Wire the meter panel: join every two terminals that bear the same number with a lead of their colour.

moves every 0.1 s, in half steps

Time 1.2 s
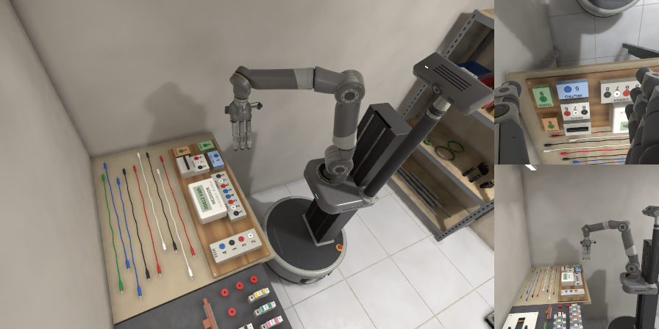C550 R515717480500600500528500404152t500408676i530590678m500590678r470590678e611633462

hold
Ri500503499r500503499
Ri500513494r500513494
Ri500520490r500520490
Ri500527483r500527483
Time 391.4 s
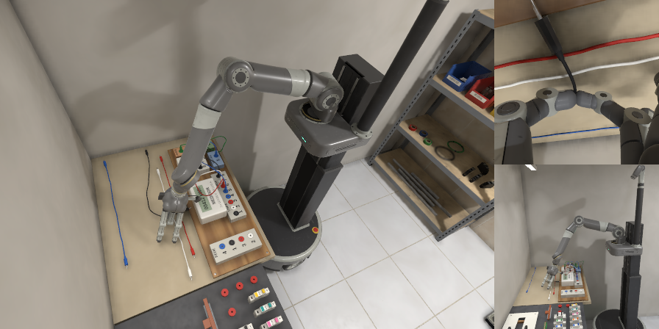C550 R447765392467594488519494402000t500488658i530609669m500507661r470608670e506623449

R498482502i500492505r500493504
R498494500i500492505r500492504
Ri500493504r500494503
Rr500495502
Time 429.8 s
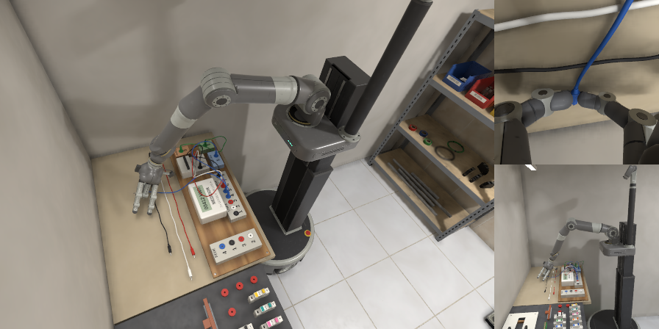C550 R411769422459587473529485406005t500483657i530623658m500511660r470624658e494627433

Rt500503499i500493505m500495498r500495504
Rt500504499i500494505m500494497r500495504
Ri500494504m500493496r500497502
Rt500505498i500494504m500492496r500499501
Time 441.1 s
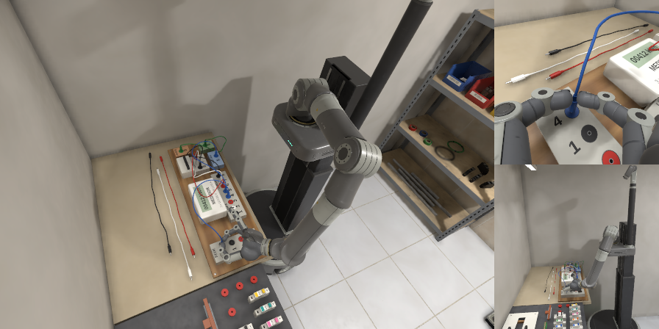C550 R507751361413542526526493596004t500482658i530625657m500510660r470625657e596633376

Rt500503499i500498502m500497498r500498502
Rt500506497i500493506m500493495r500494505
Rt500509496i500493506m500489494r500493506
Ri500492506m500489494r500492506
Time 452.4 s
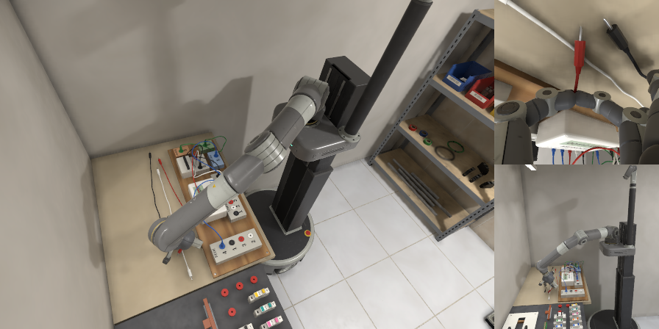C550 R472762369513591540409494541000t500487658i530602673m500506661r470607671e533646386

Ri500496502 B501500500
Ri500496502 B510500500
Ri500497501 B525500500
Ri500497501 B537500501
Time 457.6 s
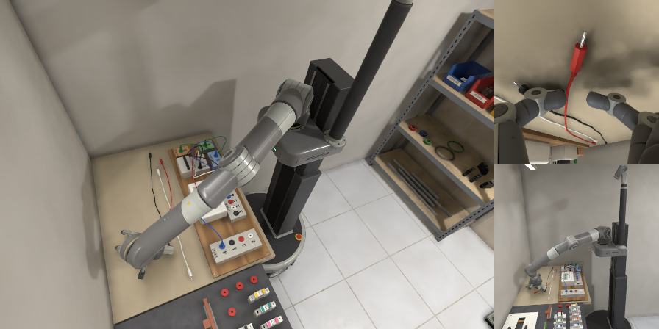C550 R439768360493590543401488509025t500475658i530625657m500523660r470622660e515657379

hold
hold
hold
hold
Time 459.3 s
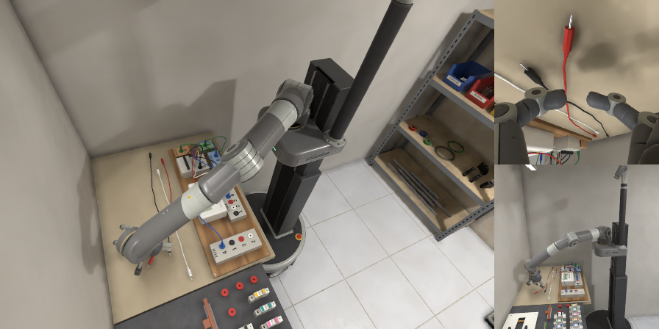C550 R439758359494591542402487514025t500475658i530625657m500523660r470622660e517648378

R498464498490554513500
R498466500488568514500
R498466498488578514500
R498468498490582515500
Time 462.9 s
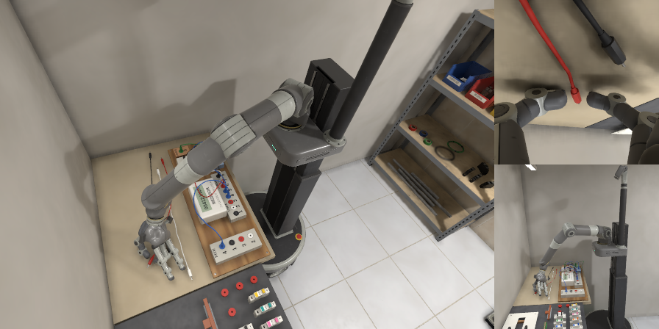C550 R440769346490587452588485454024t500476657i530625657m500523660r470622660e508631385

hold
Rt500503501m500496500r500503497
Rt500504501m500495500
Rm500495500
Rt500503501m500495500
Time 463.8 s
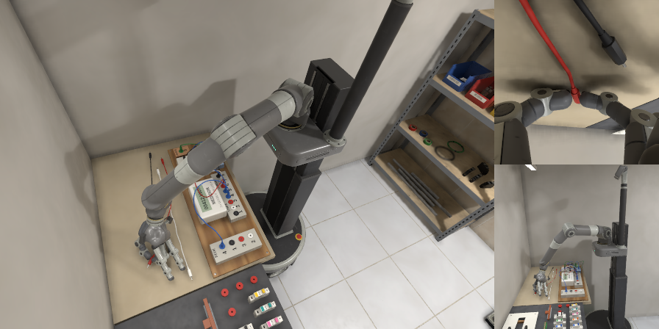C550 R440769346490587452588485454009t500482658i530625657m500514660r470621660e508632385

Rt500503500m500495500
Rt500499500i500499501m500498499
Rt500501499i500496503m500495497r500501499
Ri500494505m500494496r500499501
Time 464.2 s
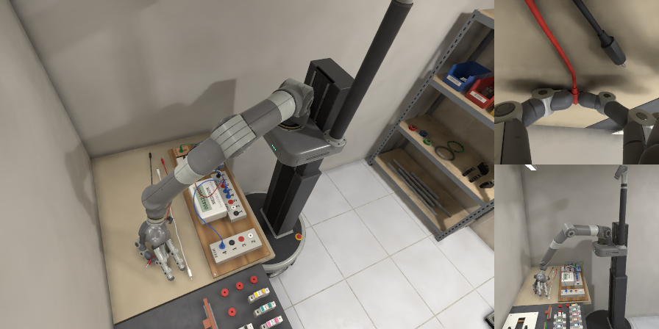C550 R440769346490587452588485454005t500483657i530624657m500511661r470621660e508632385

Rt500504499i500493506m500492496r500497502
Rt500505498i500492506m500492496r500497502
Ri500492506r500497503
Rt500506498i500493505m500491495r500493505
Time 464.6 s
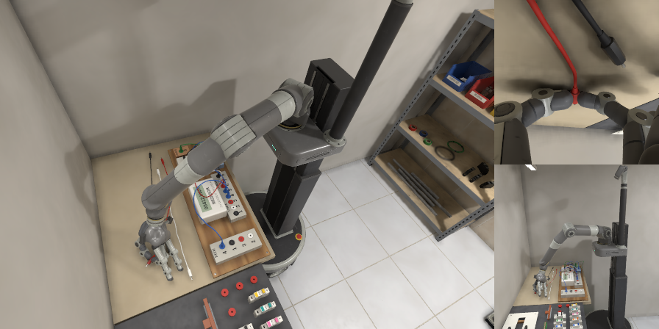C550 R440769346490587452588485454005t500483657i530614666m500511660r470616664e508632385

Rt500506497i500493505m500490494r500492506
R502498500t500507497i500494504m500489494r500493505
R502492500i500495503r500495503
R500486502t500508496i500495503m500487493
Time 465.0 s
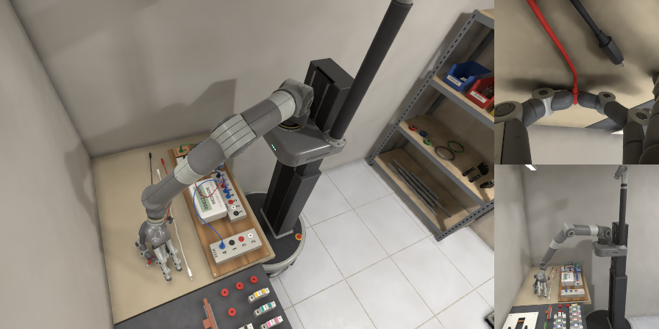C550 R440769346490587452587485454004t500483658i530608669m500511660r470609669e508631385

R500482502t500506497i500494503m500490494r500496503
R500480500t500504498i500494503m500493496r500494503e511488496
R500480498i500494503r500496502
R500488498i500494503r500499500
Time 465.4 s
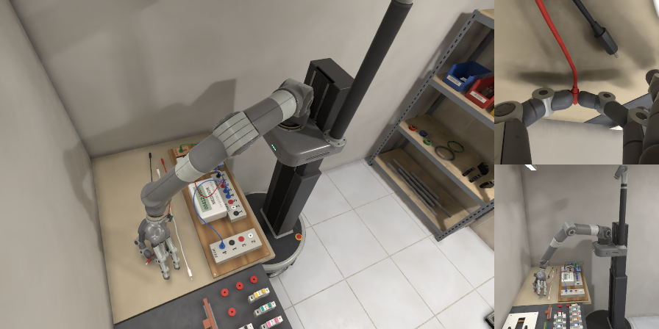C550 R441765346490587452588485454004t500483658i530600674m500511661r470602673e510628385

Ri500495502r500497501
hold
Ri500498501r500495502
R500494502i500501500m500492495r500496502
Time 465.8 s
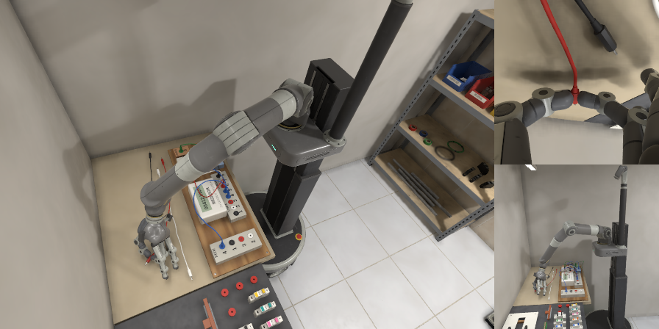C550 R440764346490587452587485454004t500483658i530595676m500511661r470598675e510628385

R500476502t500507496m500488493r500498501
R502454502t500508496m500487492
R506432503i500499500m500486492r500499500
R510414504
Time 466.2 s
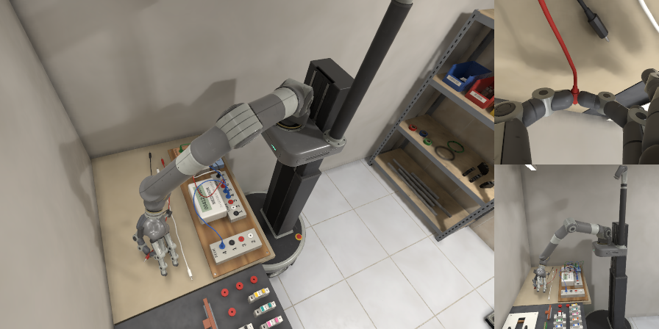C550 R441755347490587452587485454004t500483658i530596676m500511660r470596676e512620386

R515402506501496504500t500509495i500499500m500485491
R522396514504492511500t500511494m500482489e560418506
R532400517511486522500t500513493m500480487
R536414516513482531500t500515491m500477484r500499501
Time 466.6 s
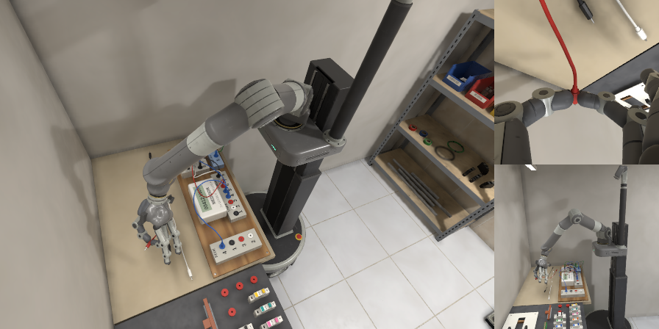C550 R444735349486587454590491457004t500483658i530595676m500511661r470595676e525601387

R525450510509488522500t500516490m500475483
R507484505t500517490m500474482r500501500
Rt500516490m500475483
Rt500513492i500498501m500479486r500498501
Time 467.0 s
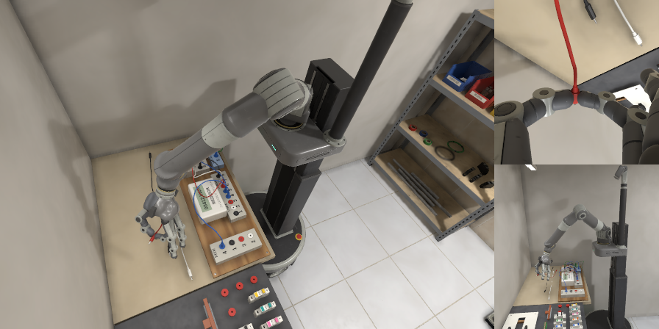C550 R448726351478587457593505464004t500484659i530595676m500511661r470595676e533596388

Rt500509494i500496502m500484490r500496501
Rt500509495i500498501m500485491r500497501
Rr500499500
Ri500501499r500502499
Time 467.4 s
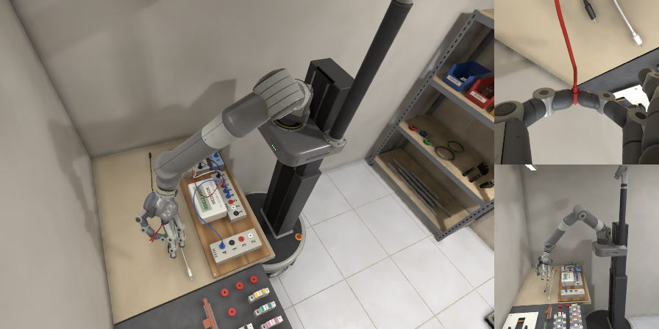C550 R448726351479588457593505464004t500484659i530593677m500511661r470592677e533596388

R500500500
hold
B492500500
B477500500
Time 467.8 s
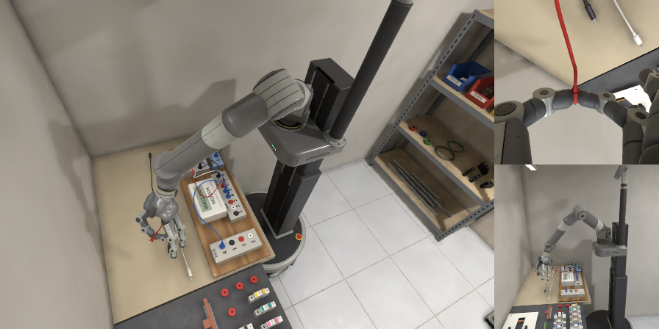C550 R449726351479588457593505464004t500484659i530593676m500511661r470594676e534596388

B463500500
B459500500
B465500500
B478500500
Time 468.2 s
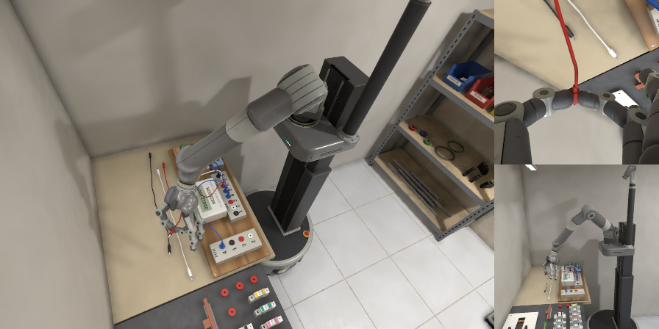C550 R465725358478587457593505464004t500484659i530594676m500511661r470594676e549596395

hold
hold
hold
hold
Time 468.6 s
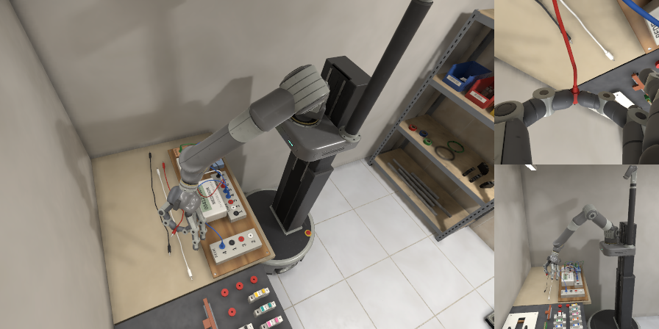C550 R465726359479588457593505464004t500484659i530594676m500511661r470594676e550596396

hold
R502478502
R504454503
R515434510501502504500t500510494i500501500m500484490
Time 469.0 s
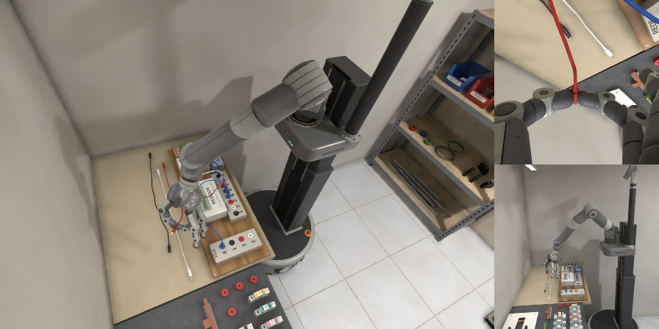C550 R466721359478588457593505464004t500484659i530594676m500511661r470594676e552592398

R528428517506504511500t500509495m500485491
R538436518511506522500t500510494m500484490
R545450521515510531500t500512493m500481488
R549462524517510533500t500514491m500477485r500501500
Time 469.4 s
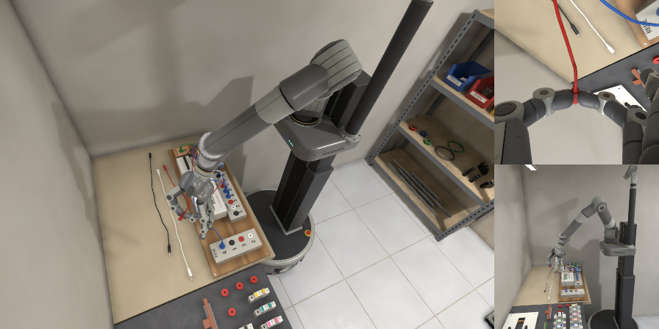C550 R473707364463586464589522461004t500484659i530595676m500511661r470594676e570581403

R547474526517508531500t500516489m500475482
R544484527519506531500t500517488m500473480
R544490527521506532500t500518488m500472479
R550494530525506532500
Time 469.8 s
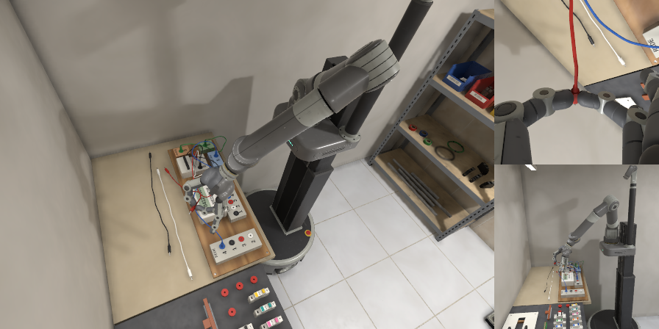C550 R482702369445580475581544461004t500484659i530595676m500511661r470595676e593581403

R555496533529504533500
R559500538535500534500
R564506545543498535500
R567514549551496533500
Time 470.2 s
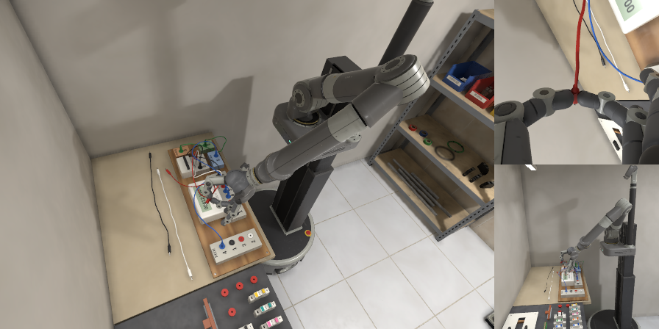C550 R494701377426567494566570474004t500484659i530595676m500511661r470595676e614587404

R565520551557492525500
R560528552560490518500
R557532552563488510500
R549538550566486505500
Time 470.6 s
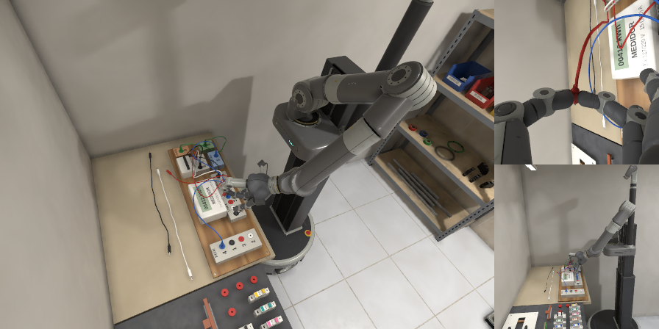C550 R509706390415550515552583519004t500484659i530595676m500511661r470595676e620591403

R541544549567484497500
R533548548568484491500
R525552547567482486500e489538466
R515556545566482480500e481538465
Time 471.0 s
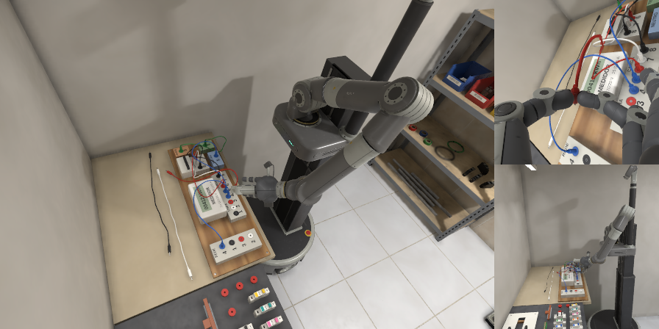C550 R516716401414543527550559564004t500484659i530595676m500511661r470595676e620599397

R510562540565482476500
R503568535558484477500
R493576533548486477500
R489580531535488481500
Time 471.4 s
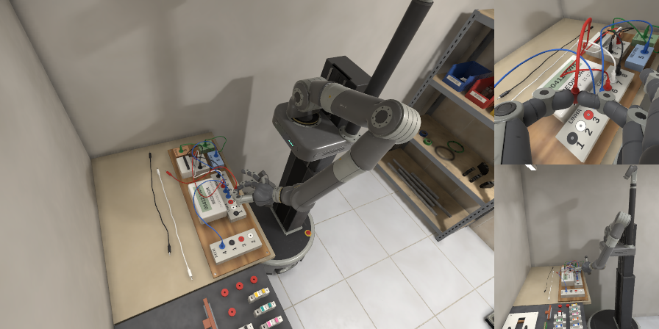C550 R517729408417543535547521586004t500484659i530595676m500511661r470595676e613611387

R488578524518494489500
R487570516
R490554511
R495534507
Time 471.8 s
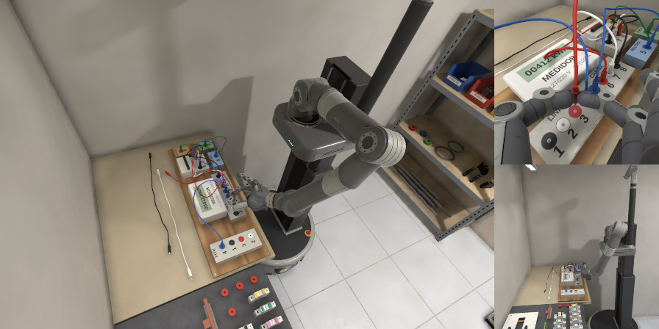C550 R515746413418544537544506590004t500484659i530595676m500511661r470595676e610626381

R498516502m500472480r500499500
Rt500514490i500497501m500477484r500497501
Rt500511493i500495502m500482489r500495502
Rt500509494i500497501m500485491r500497501
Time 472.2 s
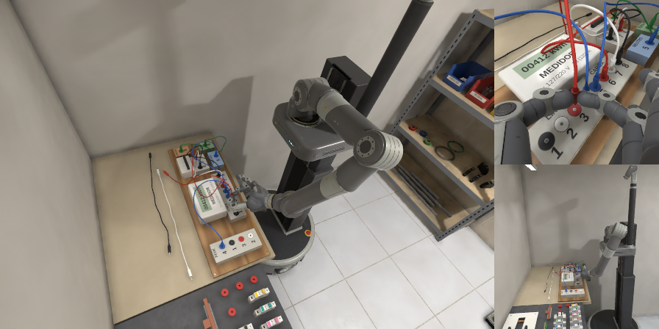C550 R514749413418545537544507589004t500484659i530593677m500511661r470593677e610628380

Ri500500501r500500501
Ri500502499r500502499
hold
hold
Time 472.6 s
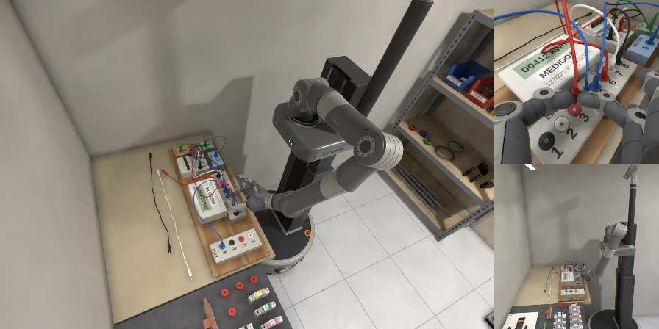C550 R514749413418545537544507589004t500484659i530592677m500511661r470592677e610628380

hold
Ri500502500r500502499
hold
hold
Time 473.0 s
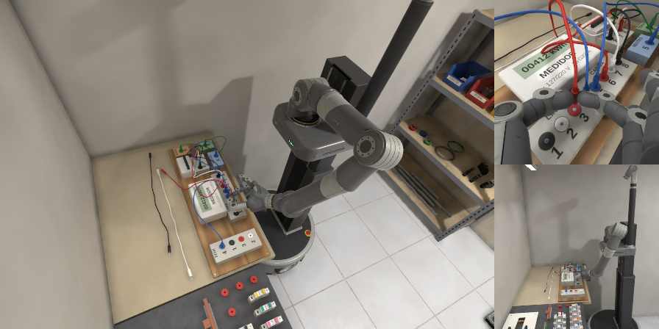C550 R514749413418545537544507589004t500484659i530594676m500511661r470593676e610628380

hold
hold
hold
hold
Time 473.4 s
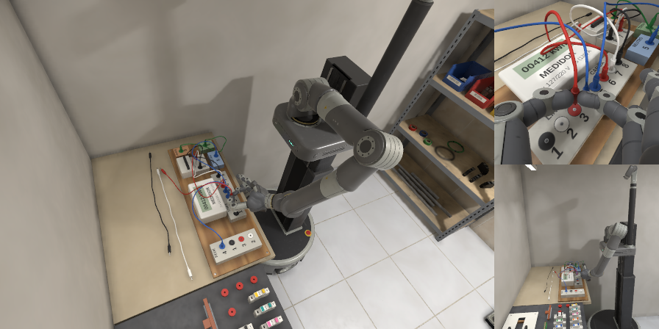C550 R514749413418545537544507589004t500484659i530595677m500511661r470594676e610628380

hold
hold
hold
R505506497502500502500
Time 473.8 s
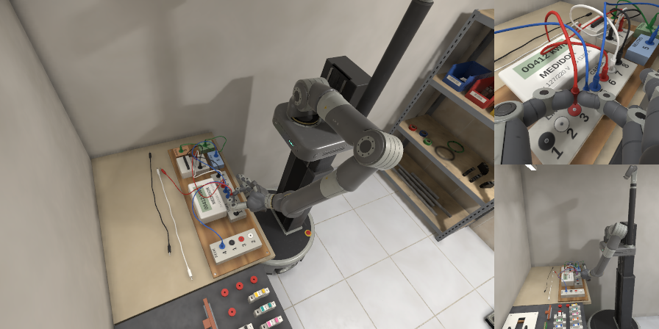C550 R514749413418545537544507589004t500484659i530595677m500511661r470594676e610628380

R507512495504498503500
R505512497
R502508498
R500506502
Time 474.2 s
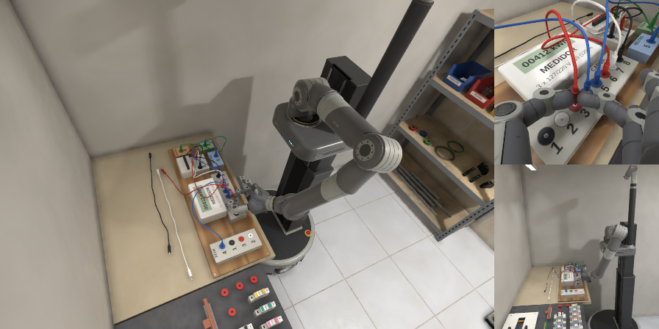C550 R515751412418543537543506590004t500484659i530595677m500511661r470594676e611631380

R498506502
R498506500
R498504500
R498502502
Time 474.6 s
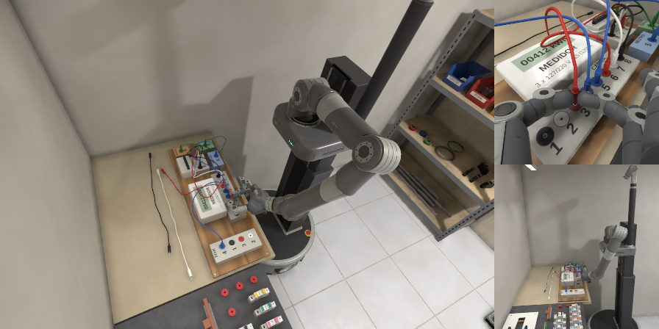C550 R515753412418543537543506590004t500484659i530595677m500511661r470594676e610632379

R498502502
R500504502
R500504500
hold
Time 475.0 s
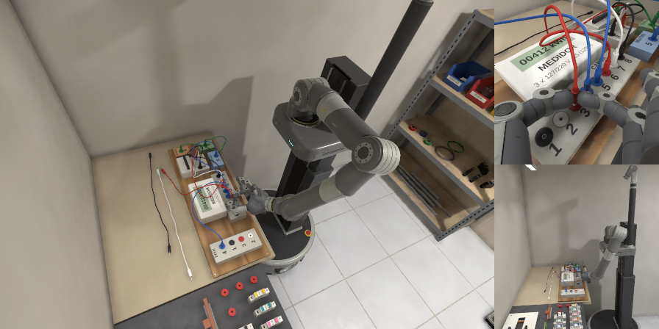C550 R515753413418543537543506590004t500484659i530595677m500511661r470594676e610633379

hold
hold
hold
R500502500
hold
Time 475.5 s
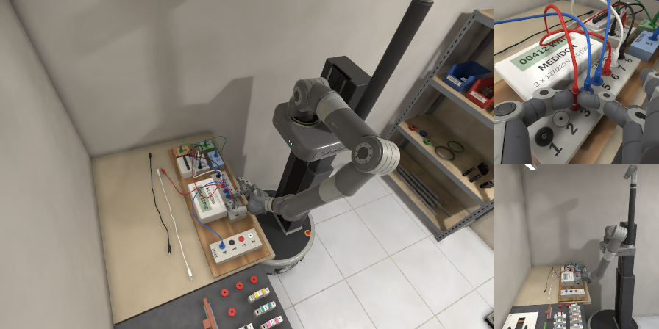C550 R515753413418543537543506590004t500484659i530595677m500511661r470594676e610633379

R502504500
hold
Rt500511493m500482488
R500502500t500512492m500480486
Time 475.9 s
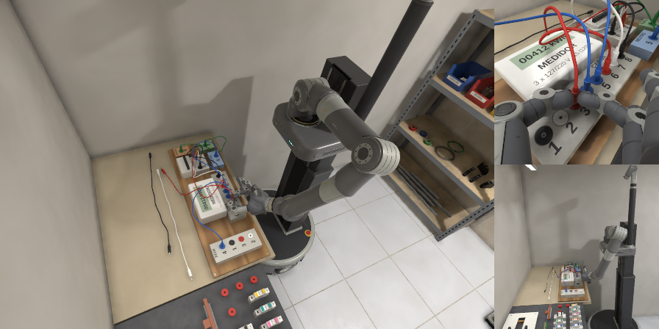C550 R515754413418543537543506590004t500484659i530595677m500511661r470594676e610633379

R500504500t500509494i500499500m500484490r500499501
Rt500511493m500482488
R500504500t500512492m500480486r500500501
R500506500t500514491m500477484r500501500
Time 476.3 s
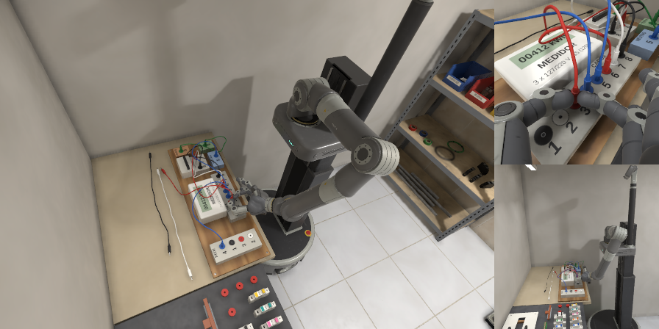C550 R515754413418543537543506590004t500484659i530594677m500511661r470594677e610634379

Rt500516490m500475482
Rt500517489i500501500m500473480
Rt500518488m500472479
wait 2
Rt500510494m500484490
R500498500t500499500m500499500
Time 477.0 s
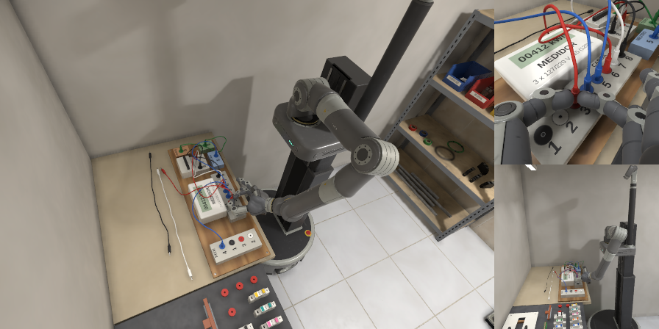C550 R515755413418543537543506590004t500484659i530595677m500511661r470595677e610634379

R496492501500500502500t500498500m500501500
R491486503t500497500m500503500e510496504
R489482502t500496500m500505500
R491484503500498502500t500494500i500509496m500509500r500509496
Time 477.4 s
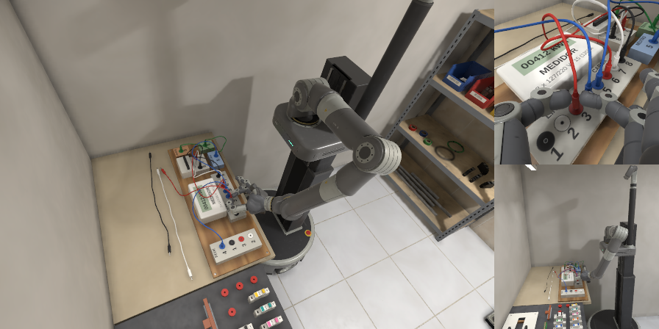C550 R513752413417542536543507590011t500481659i530595677m500514661r470595677e611633380

Rt500497499i500517491m500506499r500517491
R498498502i500517490r500517490
Ri500512492r500512492
Ri500509493r500509493
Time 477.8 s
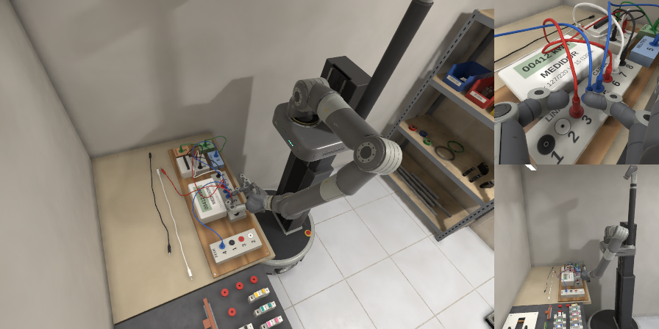C550 R513751413417542536542507590018t500478658i530614666m500519661r470614666e612633380

Rt500505500i500512490m500495499r500512490
hold
Rt500505500m500495500
Rt500504500m500495500
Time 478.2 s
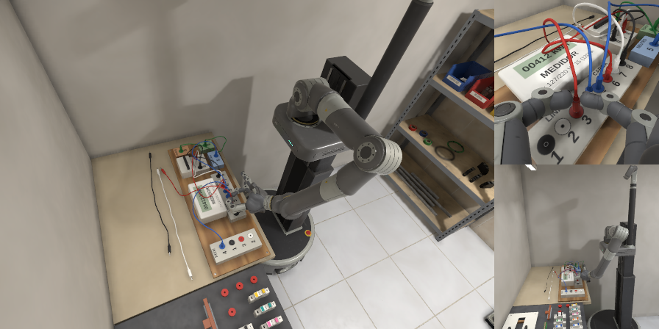C550 R513751413417542536542507590008t500483658i530624657m500514660r470624657e612633380

Rt500503500m500495500
Rt500503500m500495500
Rt500501500m500499500
Rt500502498i500498501m500496497r500498501
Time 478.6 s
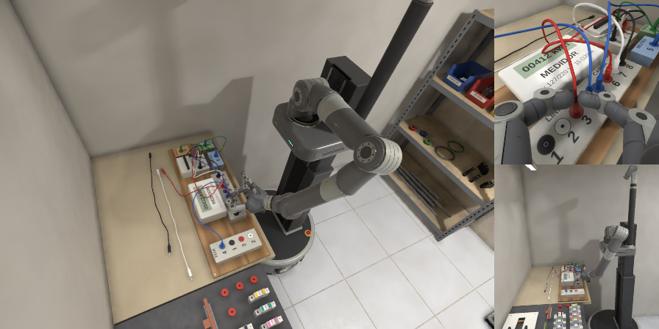C550 R513751413417542536542507590003t500485658i530624657m500511661r470624657e612633380

Rt500504496i500494505m500491494r500494505
Rt500506495i500493506m500488492r500493506
Ri500492506r500492506
Rt500507497i500492506m500487493r500492506
